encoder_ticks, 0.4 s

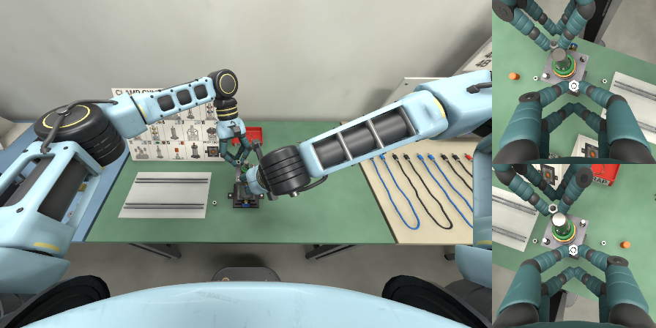R joints 113 28 -115 136 -114 66 4, 372 -31 190, 42 15 -90, 34 -94 0, 7, tips 19 -12 130, 19 11 130, -19 5 128, -19 -5 128. L joints 87 17 -91 69 114 -95 -17, 454 30 188, -43 -15 -89, -33 94 0, 7, tips 19 11 130, 19 -12 130, -19 -6 128, -19 5 128. Torso joints 781. Base. Head 0 54. Camera 127 0 621, 58 0 -81, 0 -100 0
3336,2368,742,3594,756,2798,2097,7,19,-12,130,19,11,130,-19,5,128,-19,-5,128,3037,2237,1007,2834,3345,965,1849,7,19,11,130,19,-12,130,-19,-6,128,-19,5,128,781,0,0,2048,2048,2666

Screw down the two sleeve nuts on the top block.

3357,2465,698,3613,759,2668,1823,20,19,-19,131,19,18,131,-19,14,129,-19,-15,129,3029,2341,1021,2967,3344,1067,2068,21,19,19,130,19,-21,130,-19,-16,129,-19,16,129,780,0,0,2048,2048,2666
